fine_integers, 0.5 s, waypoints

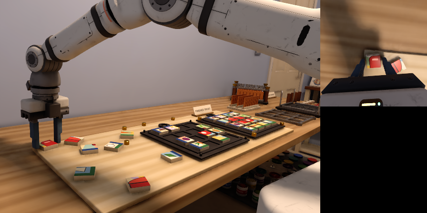R 698 360 31, 1 1 -100, 30 -95 0, 52. Base. Camera -15 506 292, 79 -58 -21, -58 -81 6
69839,35956,3059,-30989,-4782,-151,5164,0,0,0

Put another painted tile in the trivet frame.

69825,35872,4139,-30979,-4851,-149,3190,0,0,0
